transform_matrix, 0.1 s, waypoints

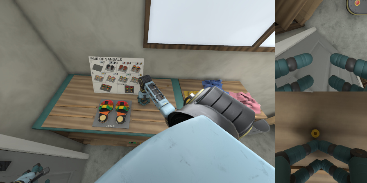R 386 -343 880, -13 10 -99, -62 -78 0, 0, tips 18 -8 126, 19 2 123, -19 6 126, -19 -6 126. L 343 315 962, 17 0 -98, -98 0 -17, 22, tips 19 19 109, 19 -19 109, -19 -19 109, -19 19 109. Base. Head -40 53. Camera 109 -48 1565, 46 -39 -80, -64 -77 0
right matrix: 0.771 -0.624 -0.126 0.386 -0.615 -0.782 0.103 -0.343 -0.163 -0.002 -0.987 0.880; gripper: 0.000; thumb: 0.018 -0.008 0.126; index: 0.019 0.002 0.123; middle: -0.019 0.006 0.126; ring: -0.019 -0.006 0.126
left matrix: -0.004 -0.985 0.173 0.343 -1.000 0.005 0.002 0.315 -0.003 -0.173 -0.985 0.962; gripper: 0.022; thumb: 0.019 0.019 0.109; index: 0.019 -0.019 0.109; middle: -0.019 -0.019 0.109; ring: -0.019 0.019 0.109
base: 0.000 0.000 0.000
head: -0.697 0.926

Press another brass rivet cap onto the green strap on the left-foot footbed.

right matrix: 0.777 -0.617 -0.127 0.386 -0.608 -0.787 0.103 -0.342 -0.163 -0.003 -0.987 0.887; gripper: 0.020; thumb: 0.018 -0.019 0.131; index: 0.019 0.019 0.131; middle: -0.019 0.019 0.131; ring: -0.019 -0.019 0.131
left matrix: -0.004 -0.985 0.174 0.343 -1.000 0.005 0.002 0.316 -0.003 -0.174 -0.985 0.961; gripper: 0.021; middle: -0.019 -0.018 0.109; ring: -0.019 0.018 0.108
head: -0.695 0.926
